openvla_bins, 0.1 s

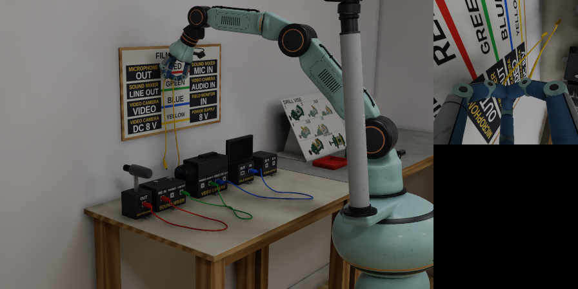R -175 -238 1966, -50 75 44, 8 55 -83, 0, tips 0 -5 134, 9 3 130, -4 5 136. Base. Camera 603, 0 -98 -21

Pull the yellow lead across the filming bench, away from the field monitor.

128 128 128 128 128 128 12 128 128 128 128 128 128 128 128 128 128 128 128
